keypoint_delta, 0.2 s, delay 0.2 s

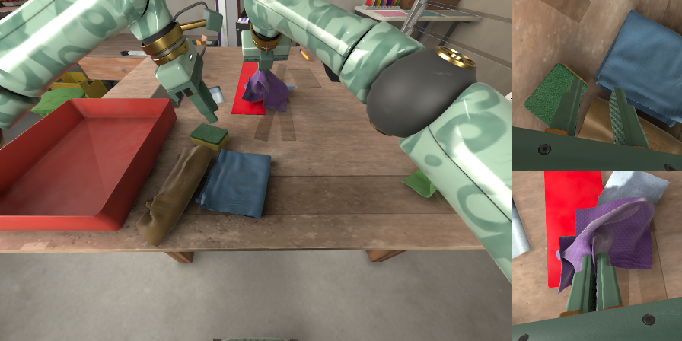R 23 206 557, 0 79 61, 100 -3 4, 4. L -97 212 347, 34 94 10, 9 7 -99, 29. Base. Head 0 50. Camera 347, 0 77 64, 100 0 0

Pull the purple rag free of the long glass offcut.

R499508500495500500504500500 L533537533528488509528484508 B500500500
